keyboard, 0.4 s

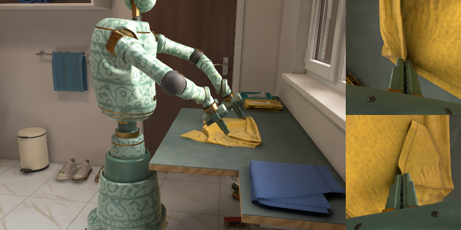R 257 458 1436, 57 82 -3, 81 -57 -13, 2. L 390 461 1746, 58 81 10, -81 57 13, 2. Base. Camera 1289, 0 26 97, 100 -1 0

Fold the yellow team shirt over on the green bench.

R> z15 L> a1 z15
